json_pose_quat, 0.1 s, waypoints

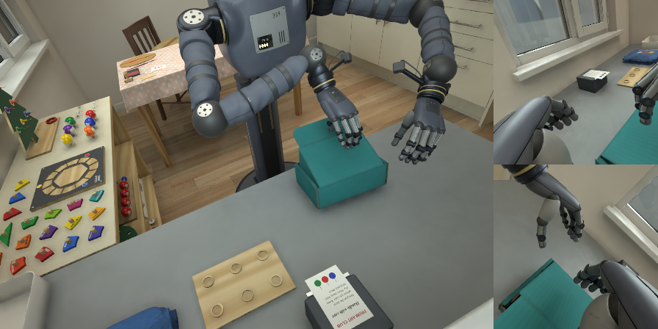R 469 34 923, 2 0 -100, 99 12 2, 79, tips 15 0 124, 21 94 126, 4 94 125, -12 94 121, -28 95 107. L 584 126 906, -4 -49 -87, -84 49 -24, 72, tips 15 -3 124, 21 -90 125, 4 -90 125, -13 -91 122, -27 -89 109. Base. Camera 997 -373 1410, -74 17 -65, 36 92 -17
{"right": {"position": [0.469, 0.034, 0.923], "rotation": [0.008, 0.662, 0.749, 0.009], "gripper": 0.079, "thumb": [0.015, 0.000, 0.124], "index": [0.021, 0.094, 0.126], "middle": [0.004, 0.094, 0.125], "ring": [-0.012, 0.094, 0.121], "little": [-0.028, 0.095, 0.107]}, "left": {"position": [0.584, 0.126, 0.906], "rotation": [0.137, 0.458, -0.852, 0.213], "gripper": 0.072, "thumb": [0.015, -0.003, 0.124], "index": [0.021, -0.090, 0.125], "middle": [0.004, -0.090, 0.125], "ring": [-0.013, -0.091, 0.122], "little": [-0.027, -0.089, 0.109]}, "base": [0.000, 0.000, 0.000]}

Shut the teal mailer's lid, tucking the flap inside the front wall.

{"right": {"position": [0.455, 0.035, 0.899], "rotation": [0.047, 0.658, 0.749, 0.054], "gripper": 0.080, "ring": [-0.012, 0.095, 0.121], "little": [-0.028, 0.096, 0.107]}, "left": {"position": [0.600, 0.085, 0.888], "rotation": [0.126, 0.219, -0.962, 0.102], "little": [-0.027, -0.092, 0.108]}}
